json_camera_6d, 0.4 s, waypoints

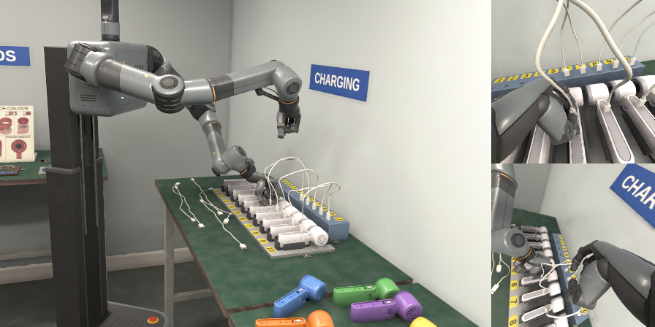R 125 -85 1522, -13 96 26, 38 -19 91, 6, tips 17 30 108, 25 62 109, 6 44 75, -13 41 67. L 93 152 1672, 18 97 -15, -84 8 -54, 0, tips 17 -34 107, 24 -52 109, 6 -45 63, -14 -43 56. Base. Camera 627, 5 -97 -25
{"right": {"position": [0.125, -0.085, 1.522], "rotation": [-0.916, -0.217, 0.337, 0.378, -0.193, 0.905], "gripper": 0.006, "thumb": [0.017, 0.030, 0.108], "index": [0.025, 0.062, 0.109], "middle": [0.006, 0.044, 0.075], "ring": [-0.013, 0.041, 0.067]}, "left": {"position": [0.093, 0.152, 1.672], "rotation": [0.510, -0.220, -0.831, -0.841, 0.076, -0.536], "gripper": 0.000, "thumb": [0.017, -0.034, 0.107], "index": [0.024, -0.052, 0.109], "middle": [0.006, -0.045, 0.063], "ring": [-0.014, -0.043, 0.056]}, "base": [0.000, 0.000, 0.000]}

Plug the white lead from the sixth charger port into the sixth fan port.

{"right": {"position": [0.125, -0.085, 1.522], "rotation": [-0.916, -0.217, 0.337, 0.378, -0.193, 0.905], "gripper": 0.007, "thumb": [0.017, 0.030, 0.107], "index": [0.025, 0.062, 0.109], "middle": [0.006, 0.044, 0.074], "ring": [-0.013, 0.041, 0.066]}, "left": {"position": [0.084, 0.127, 1.689], "rotation": [0.510, -0.220, -0.832, -0.841, 0.076, -0.536], "gripper": 0.007, "thumb": [0.018, -0.027, 0.107], "index": [0.026, -0.061, 0.110], "middle": [0.006, -0.045, 0.065], "ring": [-0.014, -0.042, 0.058]}, "base": [0.000, 0.000, 0.000]}
